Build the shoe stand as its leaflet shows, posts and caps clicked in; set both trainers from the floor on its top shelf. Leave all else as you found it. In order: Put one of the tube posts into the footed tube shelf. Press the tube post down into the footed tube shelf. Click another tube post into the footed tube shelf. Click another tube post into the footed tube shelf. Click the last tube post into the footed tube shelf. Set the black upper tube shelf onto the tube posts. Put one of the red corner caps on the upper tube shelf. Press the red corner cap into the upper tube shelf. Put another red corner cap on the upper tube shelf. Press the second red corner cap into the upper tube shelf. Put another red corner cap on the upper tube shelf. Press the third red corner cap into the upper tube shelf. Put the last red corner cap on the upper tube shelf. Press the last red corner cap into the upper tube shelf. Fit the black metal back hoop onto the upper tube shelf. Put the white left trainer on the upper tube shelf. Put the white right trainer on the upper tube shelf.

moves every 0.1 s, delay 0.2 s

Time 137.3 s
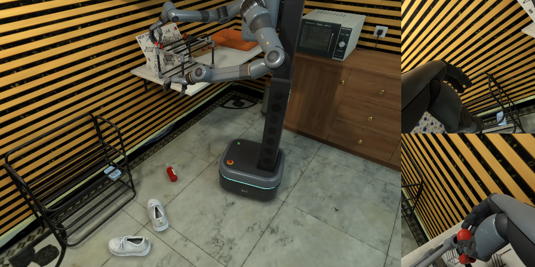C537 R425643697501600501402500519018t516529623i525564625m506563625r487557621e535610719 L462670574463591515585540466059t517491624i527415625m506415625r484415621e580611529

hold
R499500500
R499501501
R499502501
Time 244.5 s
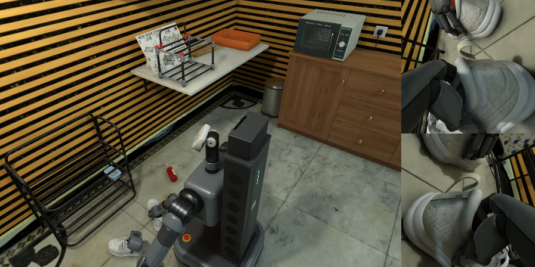C537 R420894541485592537408500461072t516505625i528594627m506592624r483591621e522807561 L387893488459591503493500400075t516507624i527415625m506417625r484418621e438794402

Rr500499500 Lt501479503i499518498m500511498r500503500
hold
Lt501478503i498519498
Lt501477503m500511498r500503500
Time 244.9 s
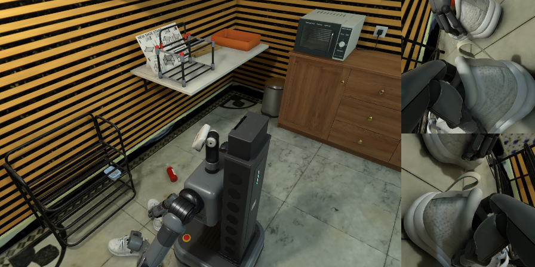C537 R420894541484592537408500460071t517505625i528594626m506592624r483591621e522807561 L387893488459591503493500400072t516505624i527415625m506417625r484418621e438794402

R500498500i500492502r500501500e499499504 L500499499t501475503i498519498m500511498r500504500
R501487498e501496510 L502490499
R501474496e505493514 L504478500t501473502i498520497m500512497
R502465495i500491501m500486499r500499500e506491517 L505468501500501500500
R504461497501499500500e507489520 L507464501t501471502i498522497r500504499
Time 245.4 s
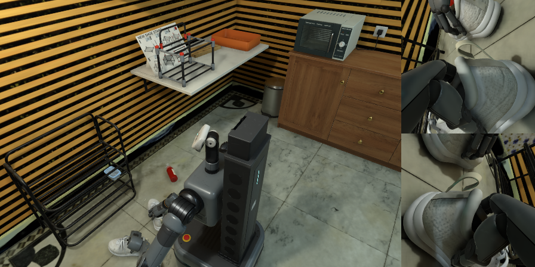C537 R420892541485592537408501461072t517504625i528595627m506591624r483591621e522806563 L388892488460591503493500400071t517505624i527415625m506417625r484419621e438794401

R507459501501496500500e508484526 L508462502500503500500
R510458507500492501500i500493501r500501500e510478532 L508461504500505500500t501468502i498522497m500512498r500504499
R514459515500489501500 L508459506500507500500
R516458520500488500500 L510458508501509500500t501466502i498523497m500513498r500505500
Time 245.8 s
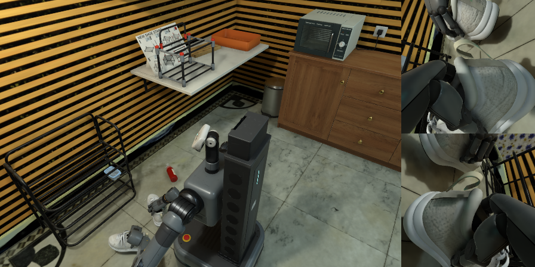C537 R422875540484592537409500458072t517504625i528593627m506591625r483591621e525801573 L391877488460591504491500400071t517505624i527416625m506418625r484420621e434784394

R517459521500487500500 L510457510501510500500t501465501i498524496m500513497
R517459521500486500500i500493501r500499500 L510457511500511500500t501464501
R517459522500486500500 L510457511500511500500t501462501i498525496m500513497r500505499
R517459523501486500500 L510457510500511500500
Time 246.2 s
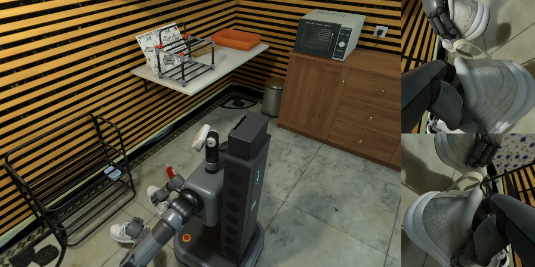C537 R429858547477592533418500443072t518504625i528594627m506591625r483592621e532786589 L395859492461591510478501402070t517505624i527416625m506419625r485421621e426769390

R518459523501486500500 L510457510500512500500
R517459522500486500500t501533497i501493501r500501500 L509457511500511500500
R516462521500487500500i501493501 L508460510500510500500
R514466519500489500500i501493501m499485499 L508464509500509500500
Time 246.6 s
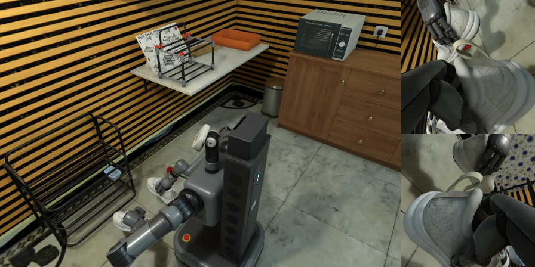C537 R436840557471591528432500427072t518504625i528594627m506591625r483591621e538762601 L400841497463591516461501408070t517504624i527416625m506419625r485421621e418750392

R510473515500492500500i501493501r500499500 L506472507500507501500
R506481511500494500500i501493501 L504481505500505501500
R503490506i501493501e500481499 L502490503
Ri501493501r500501500e500492500 L501496501500501500500
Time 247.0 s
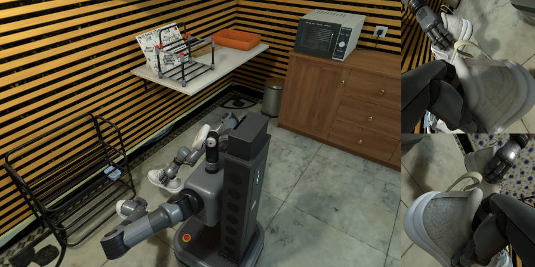C537 R443826564466592522445500417072t517505625i528594627m506592625r483592621e542738603 L403826501465591521449500414070t517504624i527416625m506419625r485421621e415736394

Ri501493501r500502500
Ri501493501
Ri501493501r500499500 L500499500
R500496500i501493501r500496500 L500497500
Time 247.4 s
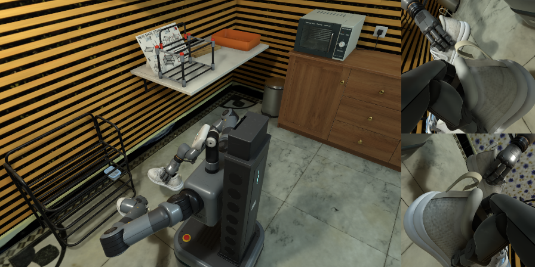C537 R443824566466592521447500415072t517505625i528594627m506592625r483592621e542733603 L404823501466591522447500415070t517504624i527416625m506419625r485421621e415734395

R500492500i501494501e501493500 L500493500e500492500
R500488500500500501500i501494501r500502500e500488500 L500488500e500487500
R500484500i501493501e500484500 L500483500e500484500
R500480500i501494501e501481500 L500480500e500481499
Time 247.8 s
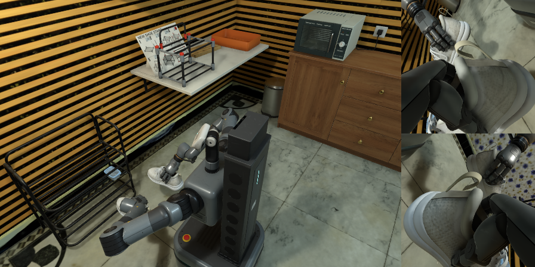C537 R443822566466592521447500415072t517505625i528594626m506592625r484590621e542732603 L404822501466591522447500415070t517504624i527416625m506419625r485421621e415732395

R500476500i501494501r500498500e501478500 L500476500e501477499
R500473500i501494501r500496500e502475499 L500473500e501476499
R500475500i501494501r500497500e502477499 L500475500e501477499
R500480500i501494501m499484499r500503500e501481500 L500480500e501481499
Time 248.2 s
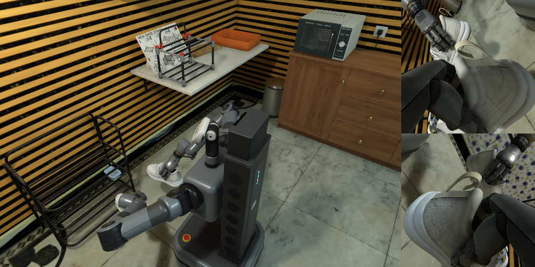C537 R443813566466592521447499415072t517505625i528594626m506592625r483591621e542724603 L404812501466591522447500415070t517504624i527416625m506419625r485421621e415724395

R501485500i501494501m499483499e500485500 L500484500e500485499
R500480500i501494501m499484499e501482500 L500481499e500481499
R500477500i501494501r500496500e501479500 L500477499e500478499
R500475500i501494501e501476500 L500475500e501477499
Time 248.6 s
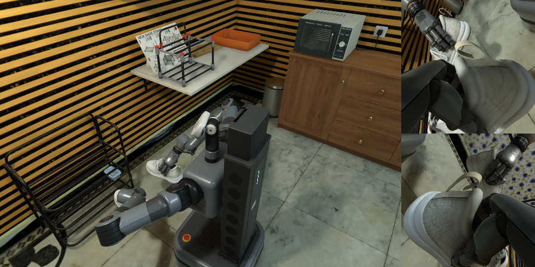C537 R443804566466592521447499415072t517505625i528594626m506592625r483593621e542715603 L404804501466591522447500415070t517504624i527416625m506419625r485421621e415716395

R501478500i501494501e500478500 L500478500e500479500
R500478500i501494501r500503500e500479500 L500478500e500478500
R500478500i501494501e500479500 L500477500e500478500
R500476500i502494501m499483499e501478500 L500476500e501478499
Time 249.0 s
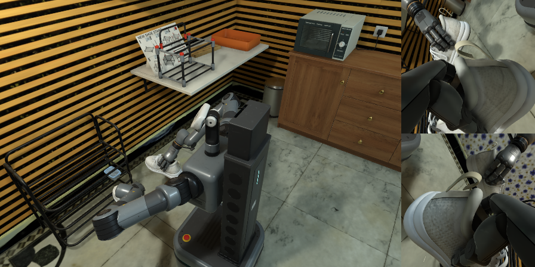C537 R443794566466592521447499415072t517505625i528594626m506592625r484590621e542705603 L404794501466591522447500415070t517504624i527416625m506419625r485421621e415706395

R501478500i502494501m499483499r500497500e501479500 L501478499e501479499
R501478500i502494501m499483499r500495500e500479500 L501478500e500479500
R500478500i502494501r500497500e500478500 L500478500e500478500
R500477499i502494501r500503500e500479500 L500478500e501478500
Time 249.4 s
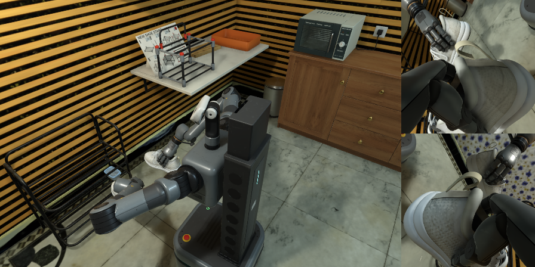C537 R443785566466592521447500415072t517505625i528594626m506592625r483591621e542696603 L404784501466591522447500415070t517504624i527416625m506419625r485421621e415696395

R500481499i502494501e500482500 L500481499e501482499
R501481500i502494501m499483498e501482500 L500481500e501482499
R501483500i502494501m499483498r500497500e501484500 L500483500e500483500
R500481500i502495501m499483499r500495500e501482500 L500480500e500482499
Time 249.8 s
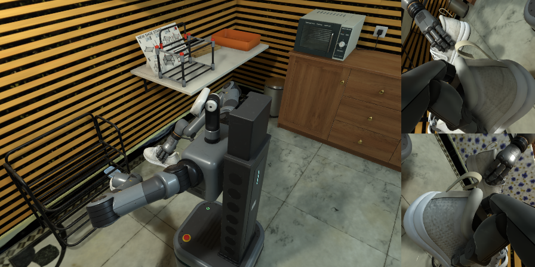C537 R443776566466592521447499415072t517505625i528594626m506592625r483592621e542687603 L404776501466591522447500415070t517504624i527416625m506419625r485421621e415687395

R500479500i502495501m499484499r500497500e500480500 L501479499e500480499
R500476500i502494501m499483499r500503500e500477500 L500477500e500477500
R501477500i502494501m499483499e501477500 L500477500e500478500
R500478500i502494501m499483499e500478500 L500477500e500478499
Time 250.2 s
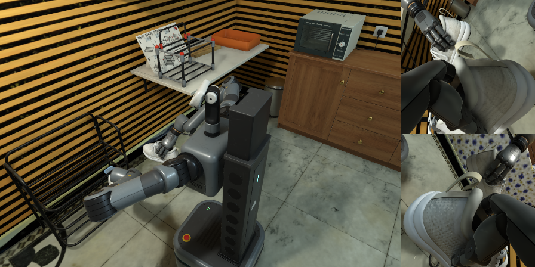C537 R443768566466592521447499415072t517505625i528595626m506592625r484590621e542679603 L404767501466591522447500415070t517504624i527416625m506419625r485421621e415679395

R500481500i502495501m499483499r500497500e500481500 L501481499e500480500
R500484500i502495501m499483499r500495500e500485500 L501485499e500484500
R501489499i502495501m499483499r500497500e500489500 L500489500e500489500
R501493499i502494501m499483499r500503500e500494500 L500493500e500494500
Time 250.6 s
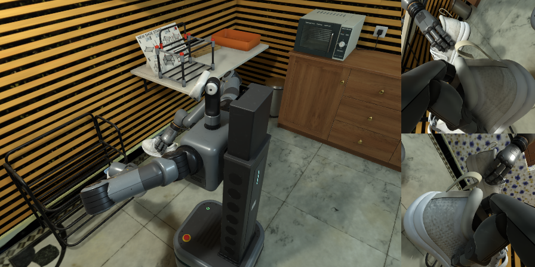C537 R443759566466592521447499415072t517505625i528595626m506592625r483591621e542669603 L404759501466591522447500415070t517504624i527416625m506419625r485421621e415670395

Ri502494501m499483499
Ri502495501m499483499
Ri502495501m499483499r500496500
Ri502495501m499483499
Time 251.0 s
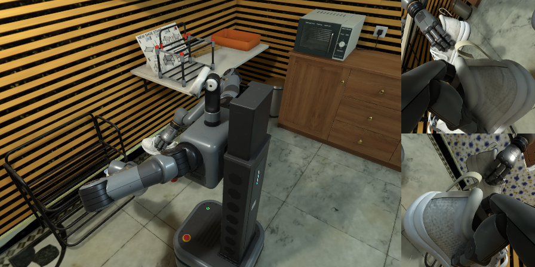C537 R443757566466592521447500415072t517505625i528595626m506592625r483592621e542666603 L404757501466591522447500415070t517504624i527416625m506419625r485421621e415667395

Ri502495501m499483499r500497500
R500497500i502494501m499483499r500503500 L501497500
R500494500i502495501m499483499e500495500 L501494500e500495500
R501490500i502495501m499483499e500491500 L500490500e500490501
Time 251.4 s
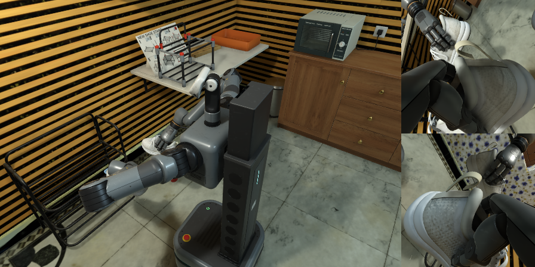C537 R443757566466592521447499415072t517505625i528595626m506592625r484590621e542667603 L404757501466591522447500415070t517504624i527416625m506419625r485421621e415667395

R501486500i502495501m499483499r500497500e501487500 L500486500e500487500
R500482500i502495501m499483499r500496500e501483500 L501482500e501483499
R500477500i503495501m499483499e501479499 L501477499e502479498
R501476500i502495501m499483499r500503500e502479499 L500476499e502479498
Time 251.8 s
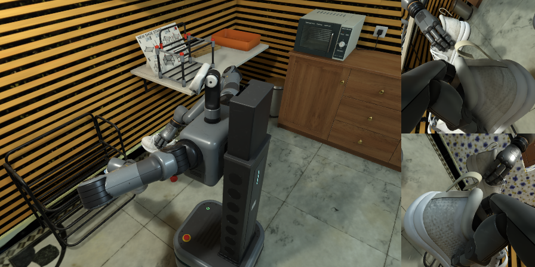C537 R443753566466592521447499415072t517505625i528595626m506592625r483591621e542663603 L404752502466591522447500415070t517504624i527416625m506419625r485421621e415663395

R501477500i502495501m499483499e501479500 L500477500e501480499
R500478500i503495501m499483499e500479500 L500478500e500479500
R500479500i503495501m499483499r500496500e500480500 L500479500e500479500
R500478499i503495501m499483499e501479500 L500478499e501478499
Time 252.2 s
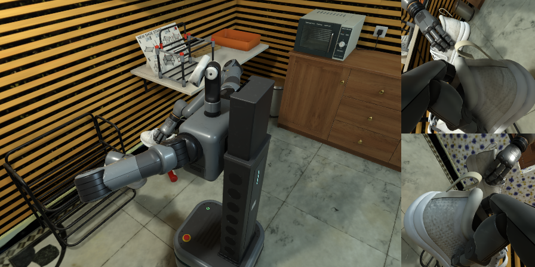C537 R443743566466592521447499415072t517505625i528595626m506592625r483592621e542654603 L404742502466591522447500415070t517504624i527416625m506419625r485421621e415654395

R501480499i503495501m499483499e500481500 L500480499e501481499
R501480500i502495501m499483499r500503500e501481500 L500480500e500481499
R500479500i502495501m499483499e501479500 L500478500e500479500
R500478500i503495501m499483499e500480500 L501478500e501479499
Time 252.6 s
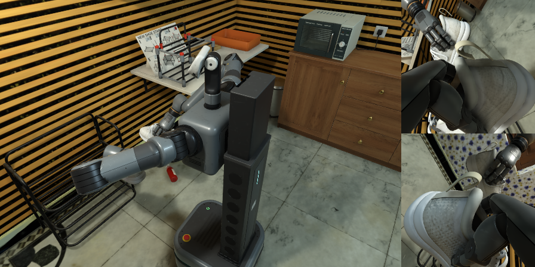C537 R443734566466592521447499415072t517505625i528595626m506592625r484590621e542645603 L404734501466591522447500415070t517504624i527416625m506419625r485421621e415645395

R501478500i503495501m499483499r500497500e501479500 L501478500e501479499
R501479500i503495501m499483499r500496500e501480500 L500479500e500480500
R500478500i503495501m499483499e500479500 L500478500e501479499
R500480500t501532496i503495501m499483499r500503500e500481500 L500480499e501481499
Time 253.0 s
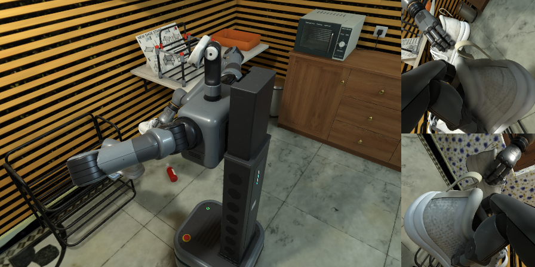C537 R443725566466592521447499415072t517505625i528595626m506592625r483591621e542636603 L404725502466591522447500415070t517504624i527416625m506419625r485421621e415636395

R501479499i503495501m499483499e501481500 L501480499e501480499
R501479499i503495501m499483499e501480500 L501479500e500480500
R500479500i503495501m499483499r500496500e500480500 L501478500e500479500
R500479500i503495501m499483499e500480500 L500478500e500479500
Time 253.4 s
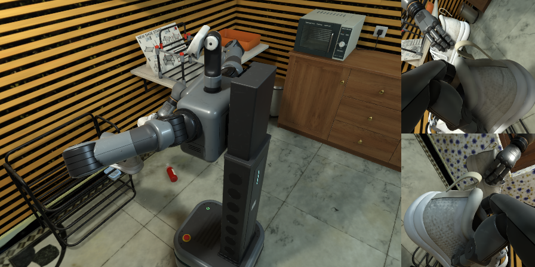C537 R443716566466592521447499415072t517505625i528595626m506593625r483592621e542627603 L404716501466591522447500415070t517504624i527416625m506419625r485421621e415628395

R501478500i503495501m499483499e501479500 L500478500e500479499
R501477500i503495501m499482499r500503500e501478500 L500478499e500479499
R500476500i503495501m499482499e500477500 L500476499e501477499
R500477500i503495501m499483499e500478500 L501477499e500478500
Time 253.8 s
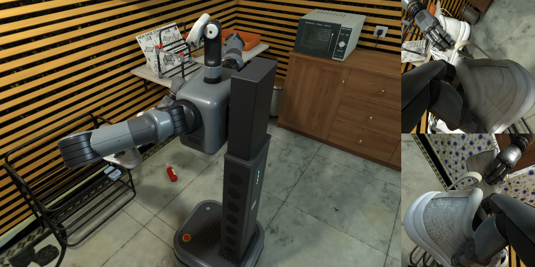C537 R443707566466592521447499415072t517505625i528595626m506593625r484590621e542618603 L404707502466591522447500415070t517504624i527416625m506419625r485421621e415619395

R501477499i503495501m499483499r500496500e501478500 L501478500e500478500
R501477499i503495501m499483499e501478500 L500477500e500478500
R500478500i503495501m499483499e500479500 L500478500e500479500
R500482500i502495501m499482499r500503500e499482500 L501482499e500482500
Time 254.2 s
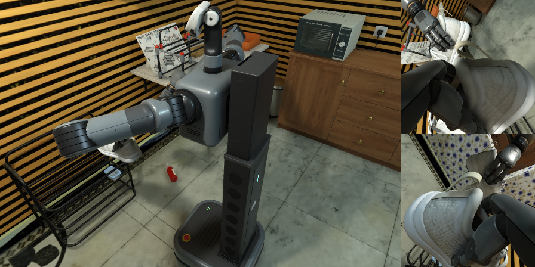C537 R443697566466592521447499415072t517505625i528595626m506593625r484591621e542608603 L404697501466591522447500415070t517504624i527416625m506419625r485421621e415609395

R501487500i502495501m499482499e499486500 L501487499e499486500
R501491500i502495501m499482499 L500491500e500492499
Ri503495501m498483499r500496500 Le500496500
Ri503495501m498483499
